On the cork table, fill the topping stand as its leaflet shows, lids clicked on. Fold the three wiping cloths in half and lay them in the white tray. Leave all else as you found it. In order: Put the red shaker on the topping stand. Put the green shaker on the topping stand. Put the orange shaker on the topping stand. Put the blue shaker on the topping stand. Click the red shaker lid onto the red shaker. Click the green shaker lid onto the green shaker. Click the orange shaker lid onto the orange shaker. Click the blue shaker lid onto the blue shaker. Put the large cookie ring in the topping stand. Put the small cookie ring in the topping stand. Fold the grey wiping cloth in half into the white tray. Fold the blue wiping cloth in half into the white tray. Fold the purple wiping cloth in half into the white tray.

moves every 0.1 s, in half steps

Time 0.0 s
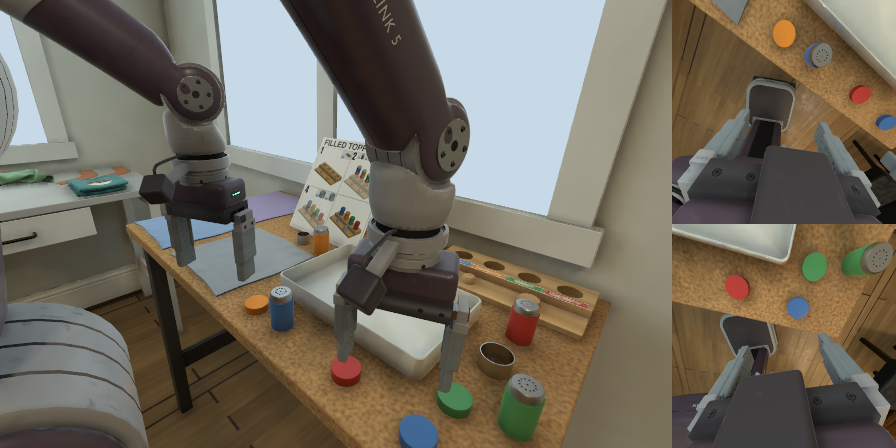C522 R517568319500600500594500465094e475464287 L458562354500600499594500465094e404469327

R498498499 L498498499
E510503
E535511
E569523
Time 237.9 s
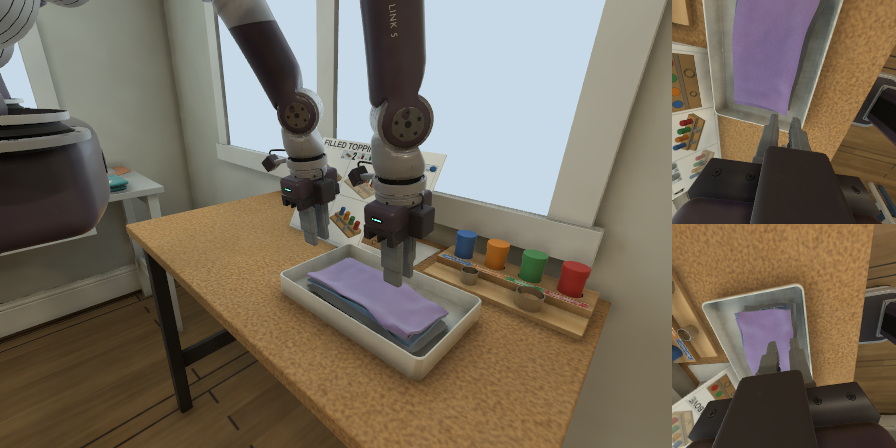C522 R525566360510599510430514430018e499443343 L492567393510599510431514429018e445453383

R496498499
hold
hold
R497498494500492500540 L484496507499496501540
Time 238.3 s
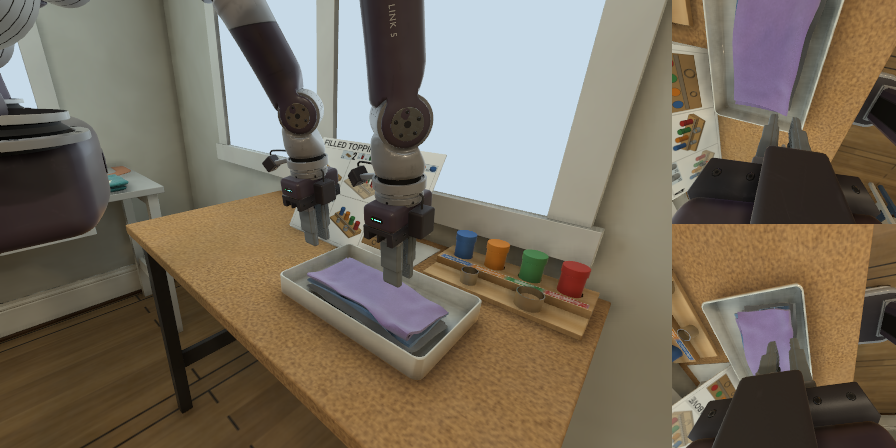C522 R525566360510599510430514430018e499443343 L492567393510599510431514429018e445454383

R499496487497482500540 L474492514497490500540
R499492482497474500540 L461490521497482500540
R499492476497468500540 L453488526497478500540
R500492475497464500536 L449488527497476500500
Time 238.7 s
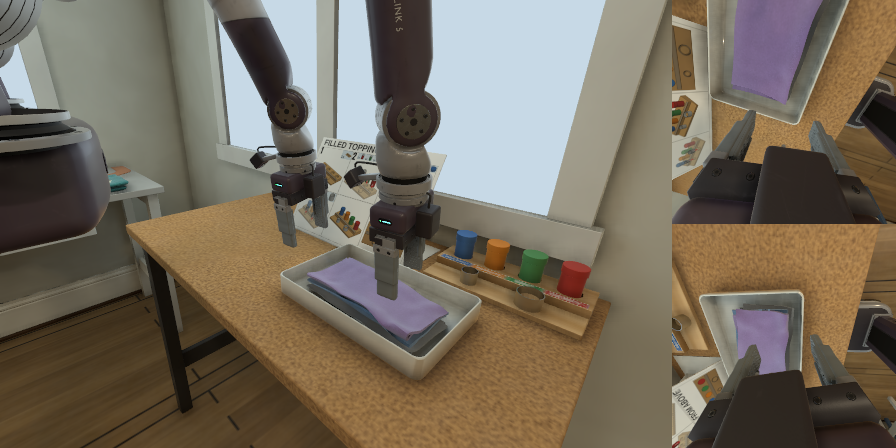C522 R526565357508599510444513418087e500442340 L486566397509599509439513422093e442450386

R500492475497464500500 L449488527496476501500
R500492475497464500500 L449490527497476503500
R500492475496464499500 L449490527497476503500
R500492475494464500500 L449488527497476503500
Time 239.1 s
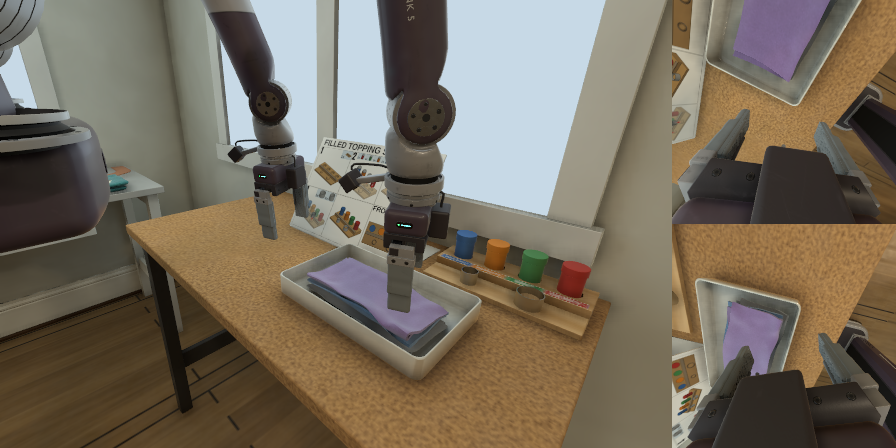C522 R527563352506599509467511406094e501441336 L476564403506599508453510412094e439445391

R499492473496466501500 L449488527496476501500
R500492475497466500500 L449488527497476500500
R500492475497464500500 L449488527499476501500
R500492475494464500500 L449488527497476503500
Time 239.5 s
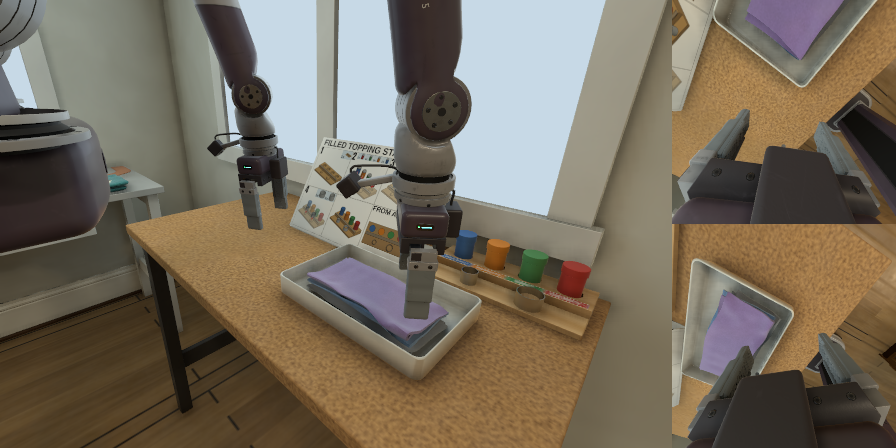C522 R527562346503600508492508401094e502440332 L465561409505600507469508405094e434440396

R500490475496464499500 L449490527496476501500
R502490476497464500500 L450490529496476501500
R500492475497464500500 L449488527499476501500
R502492473494466500500 L449488527499476501500
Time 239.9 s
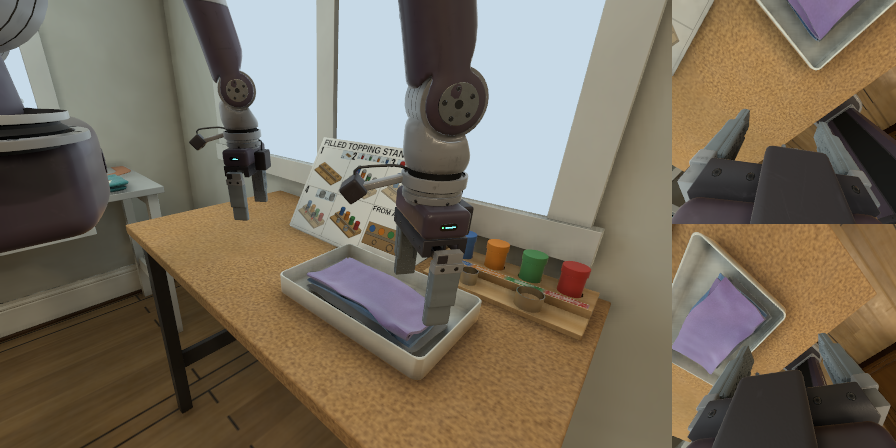C522 R528561341502600506519506402094e502439329 L455559415503600505486505401094e429437401

R502492473494466500500 L449488527496476501500
R502490476497464500500 L449490527496476501500
R502490476497464500500 L451488527497476503500
R502490476496464499500 L449488527497476503500
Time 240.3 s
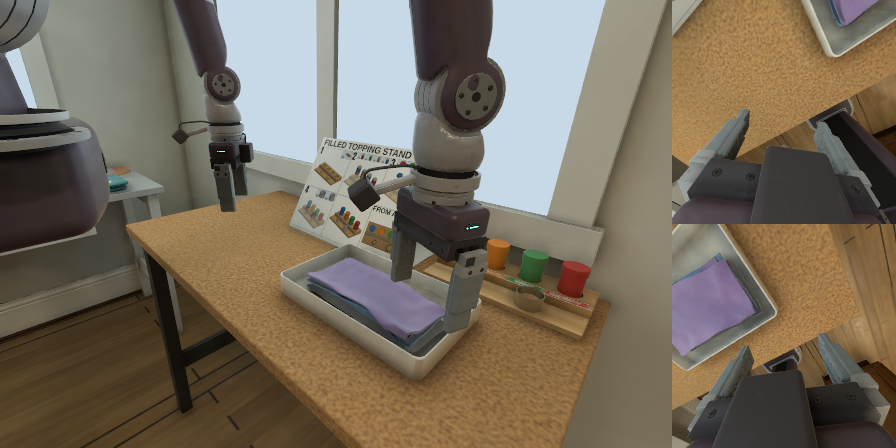C522 R529559336500600504543503410094e502438326 L445557421501600503504503400094e423434406

R503492475496466499500 L449488527497476500500
R502492473497466500500 L449490527497478500500
R502492476497466500500 L453490526497478503500
R500492480497472500500 L461490521497482503500
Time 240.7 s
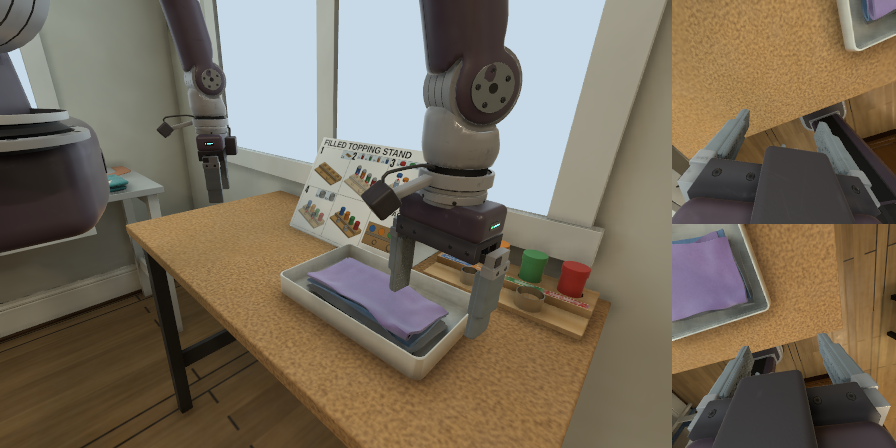C522 R530558330500600502565501424094e503437323 L436555427501600500521500402094e417431412

R500494486497480500500 L471494514499486501500
R499496493497490500500 L484496507
L493498501
hold
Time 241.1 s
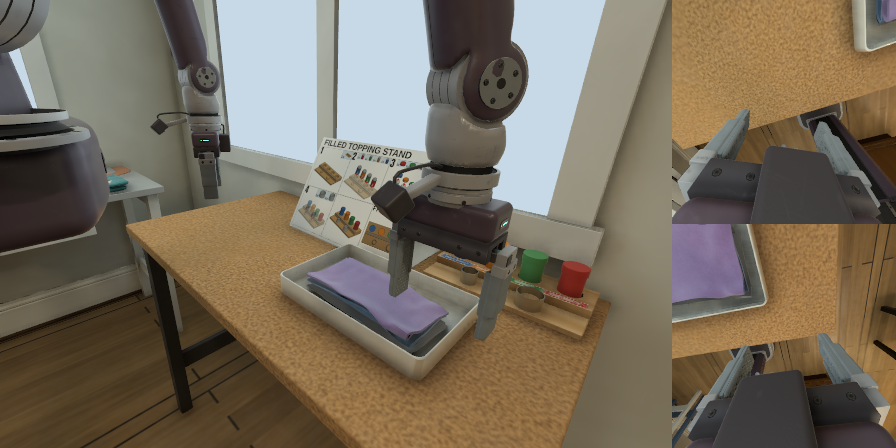C522 R530557329500600500572500430094e502436322 L432554429500600500527500404094e414431413

hold
hold
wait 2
R499498499
hold
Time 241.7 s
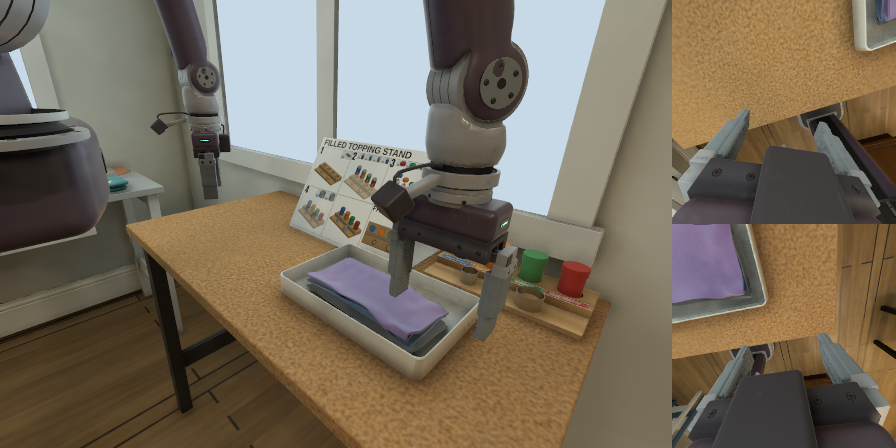C522 R530557329500600500571500430094e502436322 L432554429500600500526500404094e414431413

hold
hold
hold
hold
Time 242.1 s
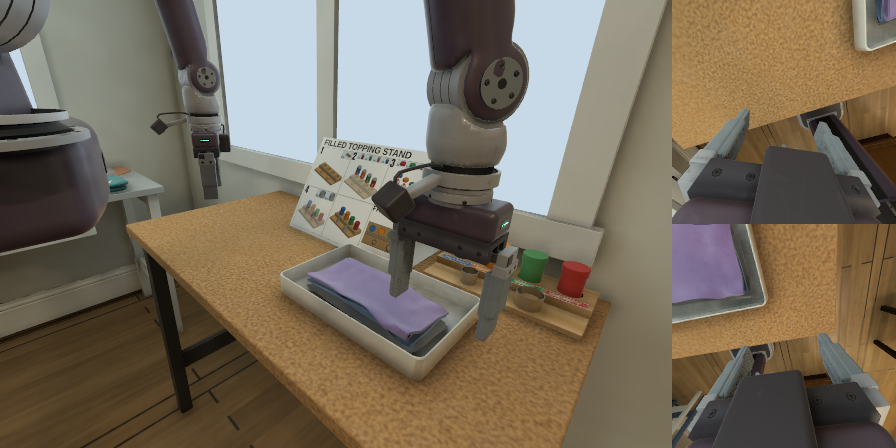C522 R530557329500600500571500430094e502436322 L432554429500600500526500404094e414431413

hold
hold
hold
hold
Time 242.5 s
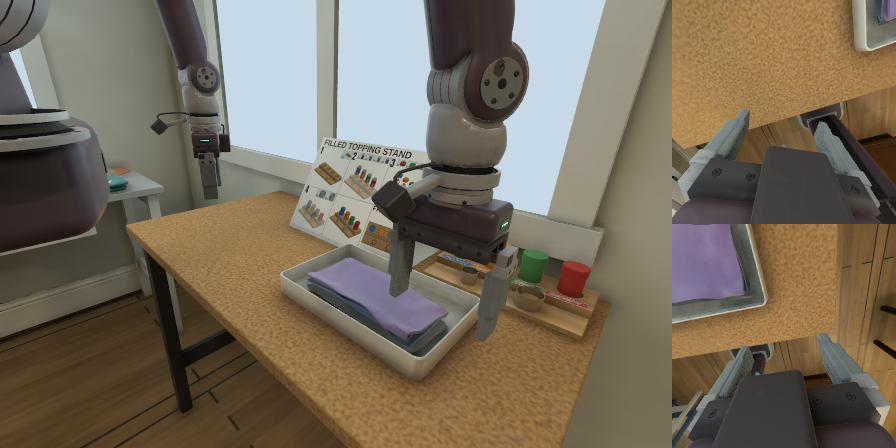C522 R530557329500600500571500430094e502436322 L432554429500600500526500404094e414431413

done
